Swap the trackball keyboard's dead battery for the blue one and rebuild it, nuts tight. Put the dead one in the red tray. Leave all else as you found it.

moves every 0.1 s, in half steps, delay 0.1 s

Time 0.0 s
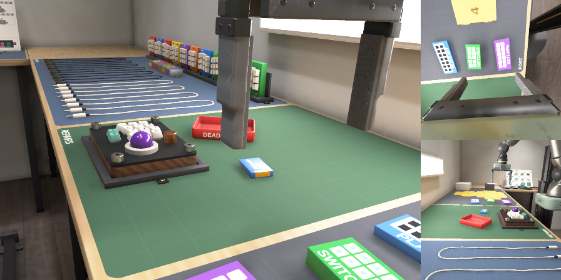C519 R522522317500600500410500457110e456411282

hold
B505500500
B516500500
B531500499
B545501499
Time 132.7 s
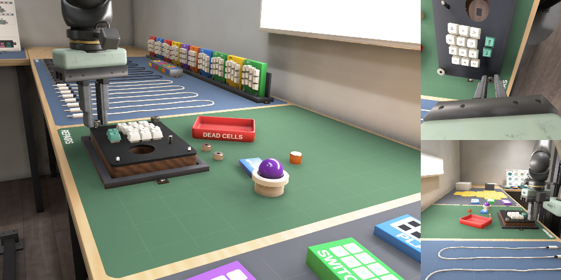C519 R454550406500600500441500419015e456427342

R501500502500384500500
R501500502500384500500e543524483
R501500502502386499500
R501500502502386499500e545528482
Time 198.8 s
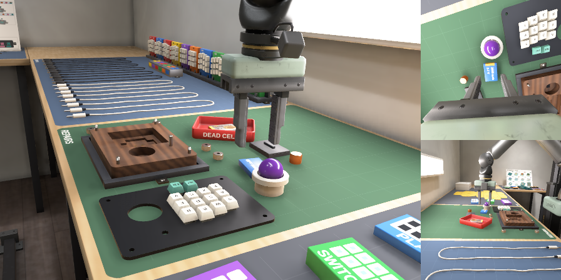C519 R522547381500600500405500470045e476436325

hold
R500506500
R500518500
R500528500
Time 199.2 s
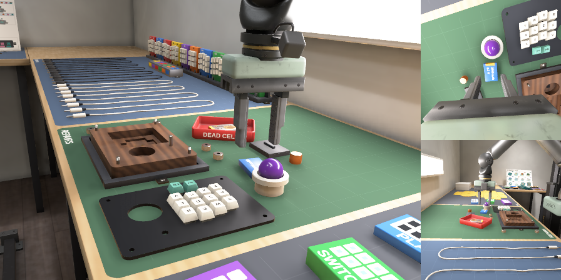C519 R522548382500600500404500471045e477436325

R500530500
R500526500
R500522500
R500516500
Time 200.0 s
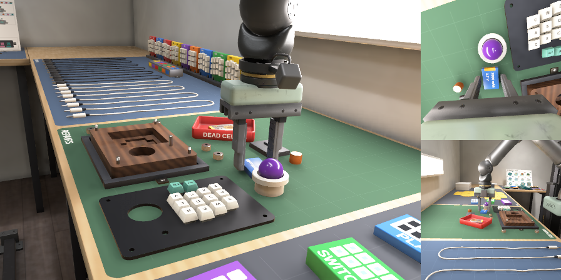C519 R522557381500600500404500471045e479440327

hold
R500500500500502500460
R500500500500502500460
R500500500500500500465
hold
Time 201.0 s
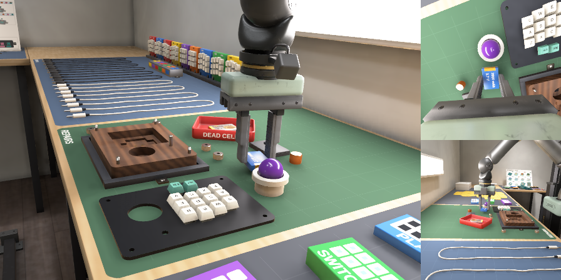C519 R522551381500600500401500487035e474435328

R453466519500608500500e448462526
R434482525500610500500e443466537
R424492531500610500500
R422500532500610500500
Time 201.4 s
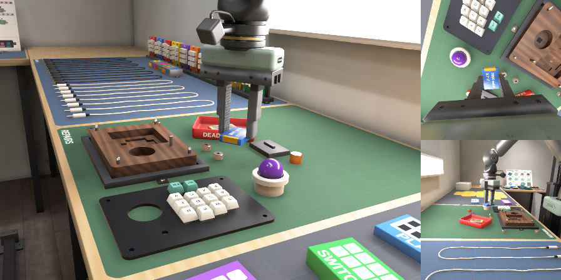C519 R511544386500600500423500564035e462427335

R421502530500610500500
R421500530500608500500
R420498533500608500500
R419500531501610502500e443486529
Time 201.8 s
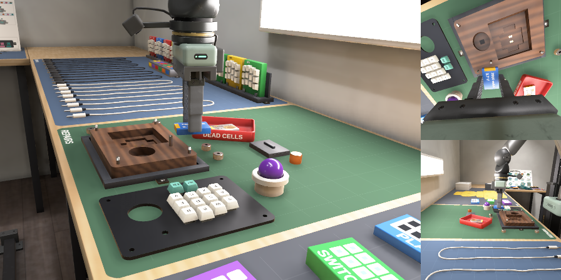C519 R493544393500600500498500600035e447423345

R421500530500610500500e444488527
R432508526500610500500
R448518522500608500500
R470520512500584500500
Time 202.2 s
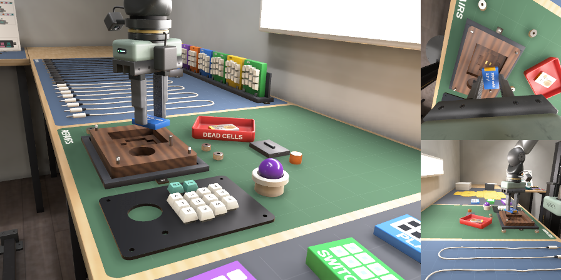C519 R477546400500600500573500568035e436422352

R489518504500540500500
R497512499
R500504500
R500500500500500500500
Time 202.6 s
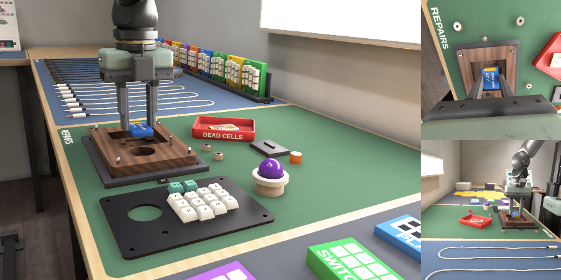C519 R474549401500600500589500545035e434423354

hold
hold
R498510501501500506500
R498520501504500511500
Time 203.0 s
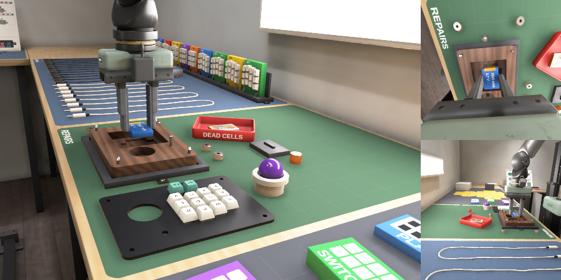C519 R474550401498600500589502545035e436424354

R500520500504500511500
R500514500502500508500
R501512502
R502512499
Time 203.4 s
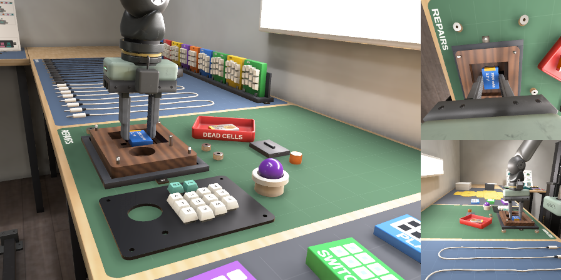C519 R474554401492600502589506545035e440426355

R502508499
R505504497499500498500
R504506500500500491500
R500510500498500485500
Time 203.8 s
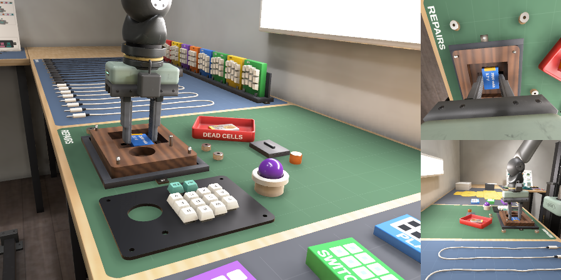C519 R474555401495600501589504545035e439427356

R498514501498500488500
R498518501
R498512501
R498504501
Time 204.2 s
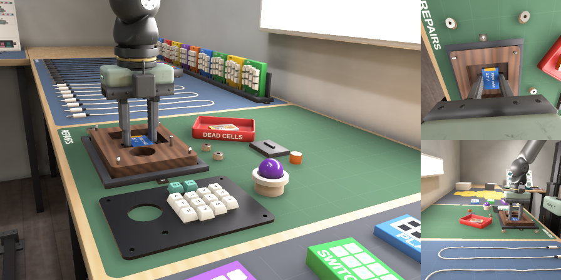C519 R474555401500600501590500545035e437426357

R497502499
hold
hold
R498502501498500501518
hold
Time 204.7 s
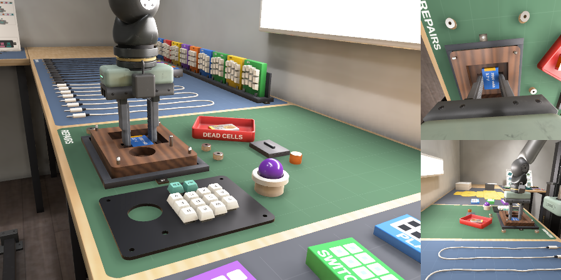C519 R474555401500600501590499544035e436426357

hold
hold
R500492500
R500478500
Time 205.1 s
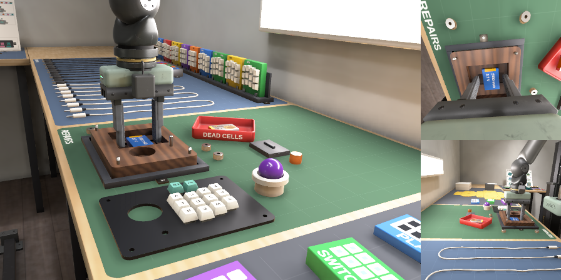C519 R474555401500600500590500544053e436426357

R500468500
R500468500e495484478
R509470500
R525476500
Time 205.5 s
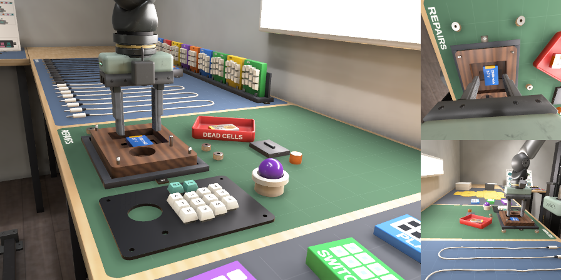C519 R474549401500600500590500544053e435423353

R552484503
R584492506
R604498506
R610502505
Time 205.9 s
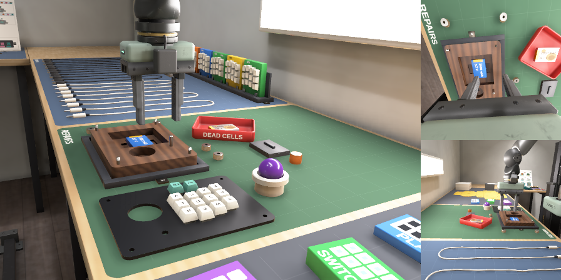C519 R489545402500600500590500545053e442427355

R611502507
R611500507
R611500507e565548505
R609502506e566552504
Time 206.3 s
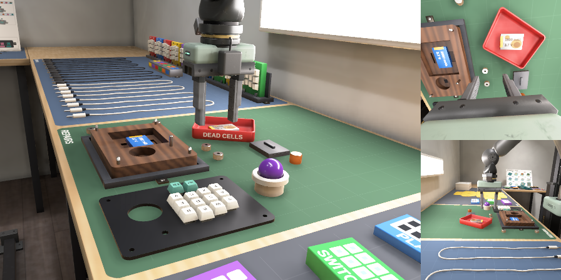C519 R514546403500600500590500545053e456437358

R590506505e553550505
R558514505
R531514501
R512506500
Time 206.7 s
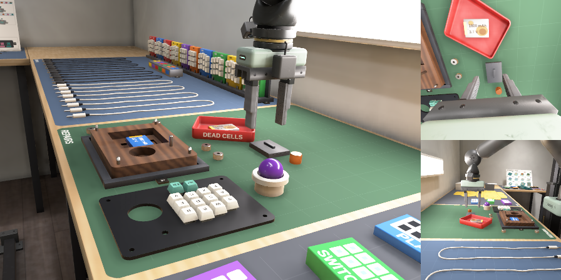C519 R530548404500600500589501545053e465447359

hold
hold
hold
R500514500
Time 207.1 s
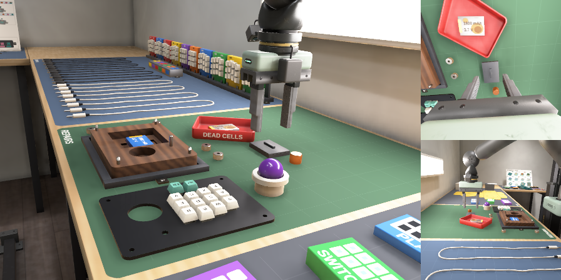C519 R531548404500600500589500545053e465447359

R500526500
R500532500
R500530500
R500526500
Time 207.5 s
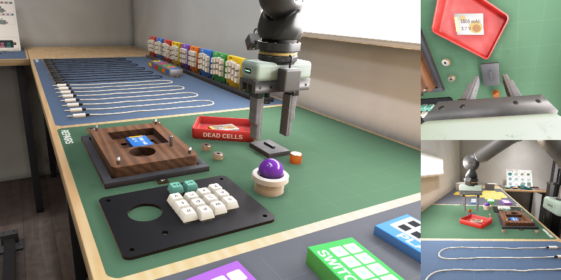C519 R531553404500600500589500545053e467450360

R500520500
R500514500
R500510500
hold
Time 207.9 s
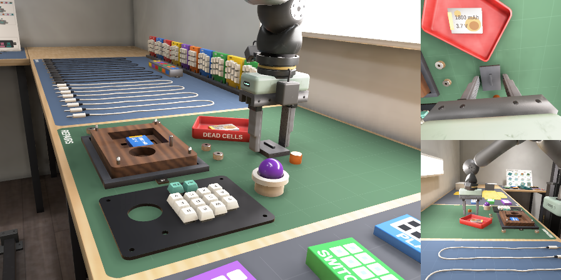C519 R531558404500600500589500545053e468451361

hold
hold
R500500500500500500460
R500500500500500500460
